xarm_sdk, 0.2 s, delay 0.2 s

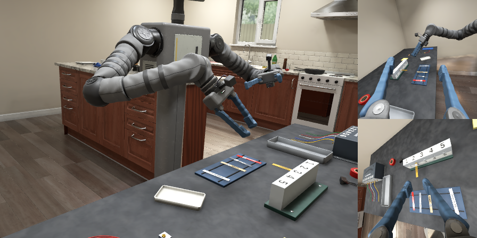R 609 -221 174, 57 43 -70, 11 -88 -46, 31. L 447 114 279, 33 -94 -7, -90 -29 -32, 124. Camera 1065 -960 421, -70 67 -26, 68 73 5
right.set_servo_cartesian([608.8, -220.7, 174.1, -146.8, -33.4, -13.0])
right.set_gripper_position(209)
left.set_servo_cartesian([447.0, 114.2, 279.0, -102.4, -70.8, -148.9])
left.set_gripper_position(850)

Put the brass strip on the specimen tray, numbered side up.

right.set_servo_cartesian([648.7, -156.5, 126.6, -169.4, -27.3, -1.3])
left.set_servo_cartesian([446.8, 114.5, 279.2, -102.4, -70.8, -148.9])
